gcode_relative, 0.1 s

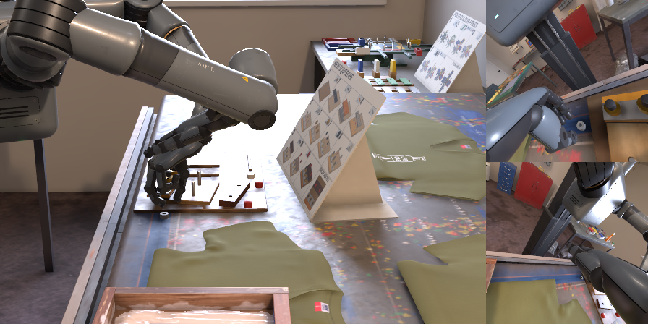R 321 -350 191, -2 4 -100, -51 86 5, 28, tips 58 103 74, 33 143 96, 6 153 101, -22 145 97. L 350 -75 51, 0 0 -100, 100 7 0, 21, tips 17 -28 124, 25 -66 125, 6 -66 124, -13 -40 67. Base. Camera -84 -1615 657, 35 88 -32, 93 -37 0

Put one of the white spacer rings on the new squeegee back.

T1 G91 G1 X0.0 Y0.0 Z0.0 A0.0 B0.0 C0.0 S28.7
T2 G91 G1 X-1.1 Y2.9 Z-5.4 A0.0 B0.0 C0.0 S21.0
